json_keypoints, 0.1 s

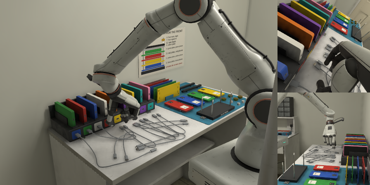R 624 184 46, 13 12 -98, 18 -98 -10, 35, tips 22 28 162, 22 105 164, 9 62 105, -14 57 94, -30 56 84. Base. Camera -317 684 572, 79 -51 -34, -55 -84 -2
{"arm": {"points": [607.5, 169.3, 163.7, 618.9, 210.8, 48.4, 628.5, 157.3, 43.1], "thumb": [21.6, 27.6, 161.7], "index": [21.9, 105.2, 163.5], "middle": [8.8, 61.7, 105.3], "ring": [-14.2, 56.8, 93.9], "little": [-30.3, 55.7, 84.1]}, "base": [0.0, 0.0, 0.000]}

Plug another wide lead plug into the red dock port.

{"arm": {"points": [608.1, 170.8, 160.6, 620.2, 212.0, 45.3, 628.1, 158.3, 39.8], "thumb": [21.6, 27.4, 161.6], "index": [21.6, 105.8, 163.3], "middle": [9.0, 61.8, 105.3], "ring": [-14.3, 56.9, 93.8], "little": [-29.9, 55.7, 83.9]}}
